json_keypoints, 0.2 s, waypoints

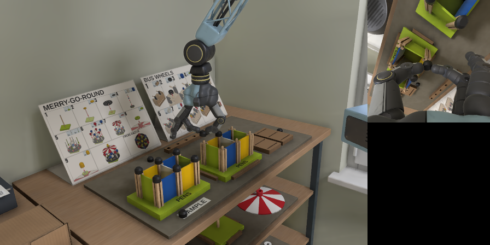R 643 360 155, 1 0 -100, 61 79 1, 16, tips 0 -23 160, 30 95 175, 0 16 160, -30 102 174. Camera -377 849 627, 86 -36 -36, -40 -91 -5
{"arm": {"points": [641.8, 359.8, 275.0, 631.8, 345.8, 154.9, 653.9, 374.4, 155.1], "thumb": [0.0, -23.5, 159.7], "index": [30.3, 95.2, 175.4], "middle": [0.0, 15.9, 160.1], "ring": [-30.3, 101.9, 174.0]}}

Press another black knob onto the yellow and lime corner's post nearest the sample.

{"arm": {"points": [641.3, 357.6, 274.8, 635.5, 348.8, 154.8, 648.3, 365.6, 154.8], "thumb": [0.0, 0.8, 143.2], "index": [30.3, 94.8, 175.6], "middle": [0.0, -17.0, 136.3], "ring": [-30.3, 107.9, 169.9]}}
